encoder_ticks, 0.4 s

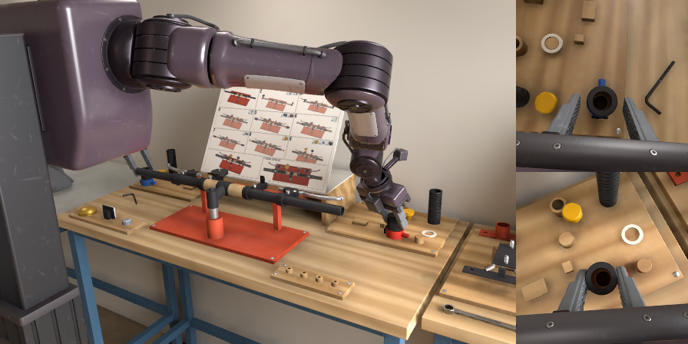R joints 73 68 -104 87 -33 -23 -58, 583 -442 43, 49 -17 -86, -33 -94 0, 36. L joints 84 41 -137 37 -35 65 -158, 582 414 51, -2 -52 -85, -100 2 1, 54. Torso joints 811. Base. Camera -479 -784 545, 78 54 -32, 55 -83 -5
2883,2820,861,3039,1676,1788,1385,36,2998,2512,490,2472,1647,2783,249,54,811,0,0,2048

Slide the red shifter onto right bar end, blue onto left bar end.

2882,2819,861,3037,1675,1787,1387,26,2982,2507,504,2469,1657,2771,256,54,811,0,0,2048
